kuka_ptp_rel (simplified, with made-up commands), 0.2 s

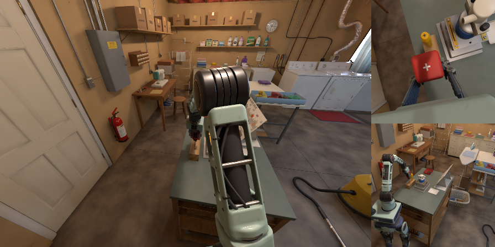R joints -10 31 -10 97 -5 31 24, 639 -17 202, 35 -12 -93, -31 -95 1, 41. Torso joints 446. Base. Camera 8 125 741, 82 -10 -56, -12 -99 0

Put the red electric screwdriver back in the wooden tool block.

PTP_REL {A1 0.04, A2 0.31, A3 0.01, A4 0.13, A5 0.01, A6 -0.44, A7 0.02}
GRIP(31.7)
